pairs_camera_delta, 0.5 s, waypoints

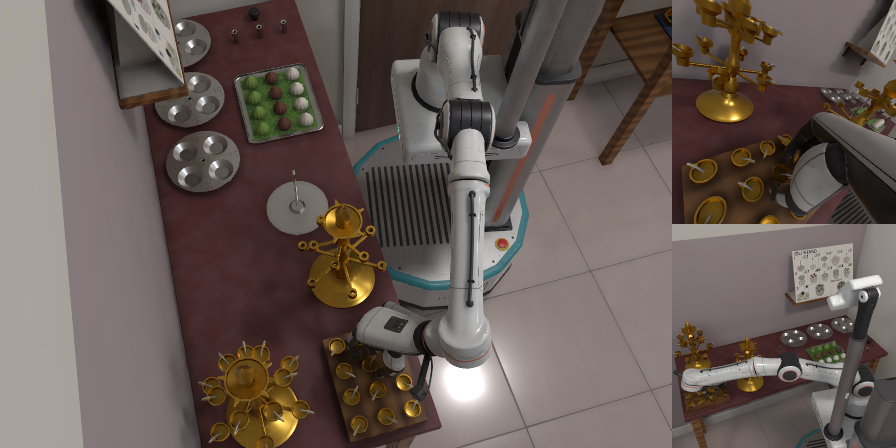R 71 290 1339, -13 58 80, -81 -53 25, 20, tips 22 38 176, 22 96 178, 9 62 105, -14 57 94, -31 55 84. Base. Camera 1358, 0 -47 -88

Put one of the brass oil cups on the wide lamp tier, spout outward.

position x=+0 y=+0 z=+1 rotation rx=+0.6 ry=+0.0 rz=+0.0 grip=-8 thumb thumb_x=+0 thumb_y=+5 thumb_z=+0 index index_x=+0 index_y=-7 index_z=+0 middle middle_x=+0 middle_y=+1 middle_z=+1 ring ring_x=+0 ring_y=+0 ring_z=-1 little little_x=+1 little_y=+0 little_z=+1
